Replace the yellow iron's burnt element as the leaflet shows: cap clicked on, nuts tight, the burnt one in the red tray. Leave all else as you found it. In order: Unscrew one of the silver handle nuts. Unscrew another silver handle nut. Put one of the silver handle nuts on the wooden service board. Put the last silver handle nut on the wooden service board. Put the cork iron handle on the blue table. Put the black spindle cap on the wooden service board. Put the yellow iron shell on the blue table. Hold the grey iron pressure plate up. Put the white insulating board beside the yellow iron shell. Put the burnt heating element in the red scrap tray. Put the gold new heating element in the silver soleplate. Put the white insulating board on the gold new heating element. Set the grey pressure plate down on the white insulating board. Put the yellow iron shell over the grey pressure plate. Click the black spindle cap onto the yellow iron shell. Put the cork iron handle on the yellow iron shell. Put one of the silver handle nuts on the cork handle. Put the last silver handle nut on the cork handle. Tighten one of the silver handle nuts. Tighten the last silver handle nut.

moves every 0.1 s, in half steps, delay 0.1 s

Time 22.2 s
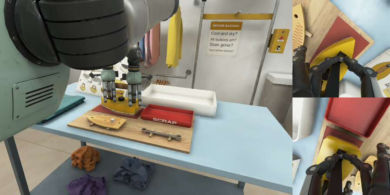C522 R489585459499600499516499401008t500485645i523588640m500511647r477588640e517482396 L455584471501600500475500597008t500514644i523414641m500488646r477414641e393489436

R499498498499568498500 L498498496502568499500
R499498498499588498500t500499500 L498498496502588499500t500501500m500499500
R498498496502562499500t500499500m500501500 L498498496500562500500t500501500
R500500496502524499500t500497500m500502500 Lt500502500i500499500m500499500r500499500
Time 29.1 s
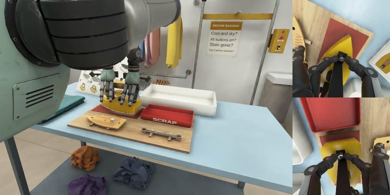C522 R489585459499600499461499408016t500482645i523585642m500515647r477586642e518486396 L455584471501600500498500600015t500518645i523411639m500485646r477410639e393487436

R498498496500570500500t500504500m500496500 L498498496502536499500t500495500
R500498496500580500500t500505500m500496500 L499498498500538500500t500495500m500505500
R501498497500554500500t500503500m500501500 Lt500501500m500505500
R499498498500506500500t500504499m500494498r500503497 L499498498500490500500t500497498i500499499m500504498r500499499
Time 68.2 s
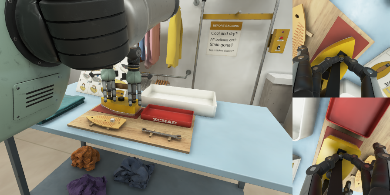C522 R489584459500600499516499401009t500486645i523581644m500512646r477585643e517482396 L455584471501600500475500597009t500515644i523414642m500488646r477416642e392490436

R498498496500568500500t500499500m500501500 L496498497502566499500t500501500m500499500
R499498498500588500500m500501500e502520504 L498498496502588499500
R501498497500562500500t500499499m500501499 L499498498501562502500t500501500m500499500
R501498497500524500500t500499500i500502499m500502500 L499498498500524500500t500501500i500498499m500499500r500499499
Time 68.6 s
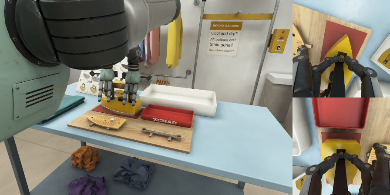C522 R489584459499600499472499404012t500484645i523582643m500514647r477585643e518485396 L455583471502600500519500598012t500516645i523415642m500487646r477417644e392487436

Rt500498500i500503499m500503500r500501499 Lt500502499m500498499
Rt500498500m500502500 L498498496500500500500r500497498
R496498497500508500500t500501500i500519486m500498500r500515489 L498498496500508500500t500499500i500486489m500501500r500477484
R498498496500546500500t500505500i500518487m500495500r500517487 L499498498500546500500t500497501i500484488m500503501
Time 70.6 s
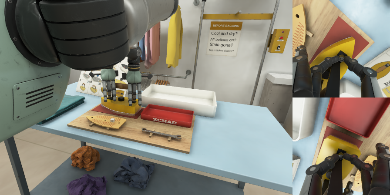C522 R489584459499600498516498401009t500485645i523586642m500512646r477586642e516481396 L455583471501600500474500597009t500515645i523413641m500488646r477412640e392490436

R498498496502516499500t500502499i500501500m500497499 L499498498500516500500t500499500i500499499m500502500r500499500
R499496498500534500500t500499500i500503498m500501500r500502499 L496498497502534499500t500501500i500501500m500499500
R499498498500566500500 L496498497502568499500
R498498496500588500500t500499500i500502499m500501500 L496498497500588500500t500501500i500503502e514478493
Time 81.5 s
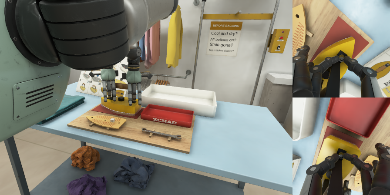C522 R489584459500600499517499401009t500485645i523585641m500512647r477586641e516480396 L455583471501600500475500597008t500515645i523420644m500488646r477422645e392490436

R499496498500524500500t500499500m500499500 L496498497500522500500t500500499i500497499m500501500
R498496496500550500500m500501500 L498498496500550500500t500501500m500499500
R498498496500584500500t500499500 L498498496502584499500t500501500i500499500
R501500497500580500500t500499500m500501500 L499498498502580499500t500501500m500499500
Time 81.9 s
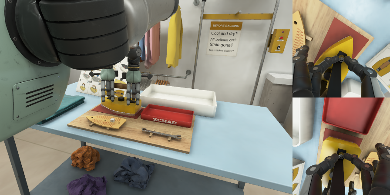C522 R489584459499600499497499400011t500484645i523585641m500513647r477586641e517482396 L455583471501600500494500600010t500516645i523417643m500488646r477422645e392489436

R501500497500540500500t500498500m500501500 L499498498500542500500t500501500i500499499m500498500r500498499
R498498496500510500500t500496500m500504500 Lt500502500m500497500
Lt500502500
Rt500498500i500503498r500503498 Lm500499500
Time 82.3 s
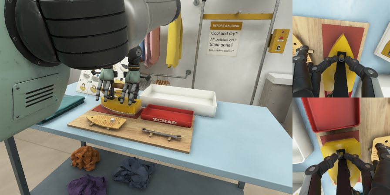C522 R489584459499600499461498408015t500483645i523585641m500515647r477586641e518485396 L455583471501600500530500595014t500517645i523417643m500485647r477421644e393486436

Ri500509495m500501500r500510494 Lt500501500i500493496m500499500r500491496
Rt500501500i500510493r500512491 Li500487492r500484491
R499500498i500510493m500499499r500511492 Li500487491m500499500
Ri500509493r500507494 Li500489492r500487491
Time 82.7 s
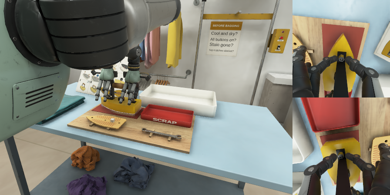C522 R489584459499600499462498408020t500480645i523590638m500518647r477592638e518485396 L455583471502600500530500595017t500519645i523414641m500484647r477417642e393486436

Ri500508494r500508493 Li500495496r500490493
Lr500493494
Rr500504496 Li500496496r500496496
R500498496502508499500t500503499m500499500 L498498496500508500500t500498500i500496496m500502500r500497498
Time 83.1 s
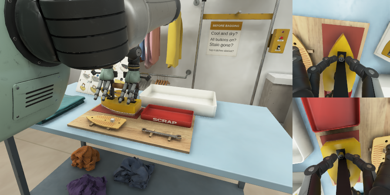C522 R489584459499600499462498408018t500481645i523601630m500517646r477600632e518485396 L455583471502600500530500595018t500519645i523401633m500483647r477400631e393486436

R500500496502546499500t500506499m500496500 L498498496502546499500t500495500m500505500
R499500498499582498500 L499498498503582501500
R499498498499568498500t500501500m500496500 L497498499501568502500t500495500m500505500
R498498496500532500500m500499500 L498498496500532500500t500499500m500501500e511490495
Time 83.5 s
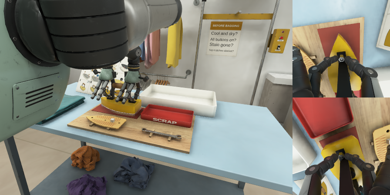C522 R489584459499600499442499419014t500484645i523602629m500515646r477599633e519487396 L455583471502600500550499586014t500517645i523401633m500486647r477397629e393484435

R500498496500484500500t500504499i500499501m500495498r500503497 L498498496500482500500t500497498i500497497m500507497r500502501
R500498496500444500500t500508497i500495504m500490496r500499500e489482501 L498498496500444500500t500493497i500500499m500512495r500505505
R499498498500420500500i500494505r500496503 L499498498499420498500t500490496i500503503m500515494r500506505
R499496498500408500500t500508497i500494505m500490496r500495504 L499498498499408498500i500505504m500514494r500506505
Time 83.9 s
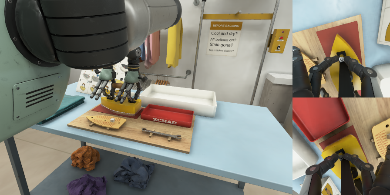C522 R489584459499600499439499421010t500485645i523601630m500513646r477597634e519486396 L455583471501600500554499584010t500516645i523402633m500488646r477399630e394484435

R499496498501400502500i500494505m500489495r500496503 L499498498500400500500t500490496i500505504r500506505
R499498498501400502500t500509497i500493505m500488495 L499498498500400500500i500505503r500506505e504520503
R499496498500434500500i500493505m500487495r500498501 L499498498500434500500i500504503r500507505
R498496496500476500500i500493504 Lr500507505
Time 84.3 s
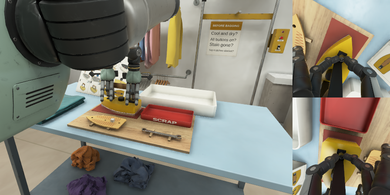C522 R489584459499600499497499400009t500486645i523595636m500512646r477591639e517481396 L455583471501600500494500600008t500515645i523407637m500488646r477405635e392489436

Rt500508497i500493504m500489496r500498501 L496498497500496500500r500504503
Rt500505498i500493504m500494498r500496502 Lr500504502
Rt500504498i500494503m500496498r500497502 Lr500501501
R498498496500504500500t500503499i500498501m500497499r500499500 L498496496500504500500t500493498m500510496r500499500
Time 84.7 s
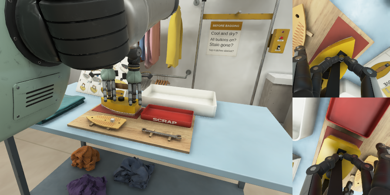C522 R489584459499600499517499401009t500486645i523585641m500512646r477588640e516480396 L455583471501600500474500597008t500515645i523411640m500488646r477412641e392489436

R498498496500516500500t500501500i500502499m500498500r500501499 L498496496500516500500t500498499m500504499
R499498498500534500500t500501500i500504498m500499500r500502499 L499498498500534500500t500501500m500499500
R499498498499566498500t500499500m500501500 L499498498500566500500
R500498496499588498500 L498498496502588499500t500501500m500499500e510476493
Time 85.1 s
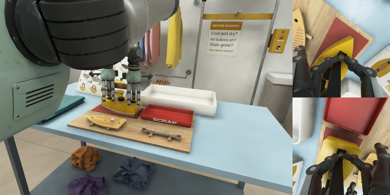C522 R489584459499600499504499400011t500485645i523585642m500513647r477587641e517481396 L455583471501600500487500599010t500515645i523411640m500488647r477412641e392488436

R500498496500564500500t500499499m500501499 L498498496502564499500t500501500m500499500
R501498497502524499500t500498499m500502499 L499498498500524500500t500503500m500498500
Lm500498499
Rt500498500 Lt500502499
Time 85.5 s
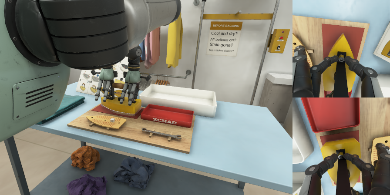C522 R489584459499600499462499408014t500483645i523586641m500514646r477588640e518485396 L455583471502600500530500595014t500517645i523411640m500486647r477413641e393485435

Ri500502499r500502499 Lt500500499i500496497m500498500r500495496
Ri500509494m500501501r500508494 Lt500499500i500494496
Ri500512491m500501501r500508494 Lt500500501i500495496r500489492
Ri500512491 Li500491492r500490493
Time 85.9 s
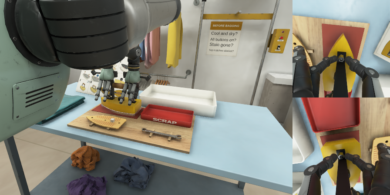C522 R489584459499600499462499408016t500482645i523588640m500516646r477591638e518485396 L455583471502600500530500595017t500519644i523409639m500484646r477412641e393485435

Ri500509493r500505496 Li500491493r500491493
Rr500504497 Li500492493
Ri500503497r500505496 Lr500494495
Ri500502498
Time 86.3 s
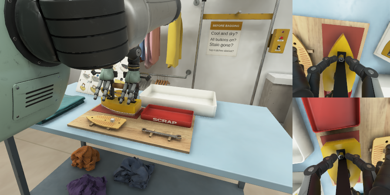C522 R489584459499600499462499408018t500481645i523601631m500517647r477595636e518485396 L455583471502600500530500596018t500519645i523399630m500483646r477403634e393485435

R498500496500526500500t500503500m500497500r500507494 L499498498500526500500t500495499m500503500r500496496
R498500496500570500500t500504500m500495500 L499498498502570499500t500494499m500505500
R501498497500580500500t500505500m500495500r500506495 L498498496503580501500t500494500
R499498498500554500500t500505500m500495500 L498498496501554502500t500497500m500501500
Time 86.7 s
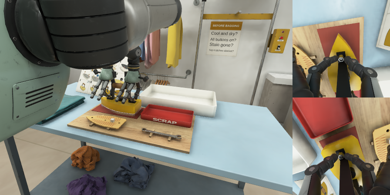C522 R489584459499600499435499424013t500483645i523602629m500514647r477600631e519487396 L455583471502600500558499581012t500516645i523398629m500486647r477401632e394483435

R499498498500512500500t500501499m500497498 L498498496500508500500t500497499i500501501m500505498r500497497
R498498496500472500500t500504498i500499502m500491496r500499501e488490504 L499498498499462498500t500494497i500503503m500510496r500499499
R498498496500446500500t500507496i500496503m500486493r500495504 L497500499499430498500t500491496i500506505m500514494r500502502
R499498498500432500500t500508497i500494505m500486494r500492506 L499498498500412500500t500491496i500506505r500505504
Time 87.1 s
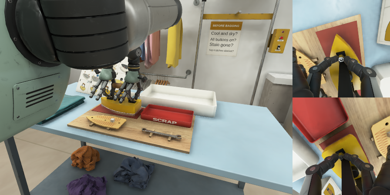C522 R489584459499600499435499424010t500485645i523602629m500513646r477602630e519487396 L455583471502600500554499584010t500514645i523399631m500487646r477403634e394482434

R499498498500424500500t500509497i500494505r500493506 L499498498500404500500t500490496i500506505m500514494r500505504
R499496498500416500500i500494505m500487495r500494505 L499498498500396500500i500506505r500505504
R499496498500434500500t500508497i500494505r500493505 L499498498499414498500i500507505r500504503
R499492498500468500500i500493505 L498498496500458500500i500507504r500503502
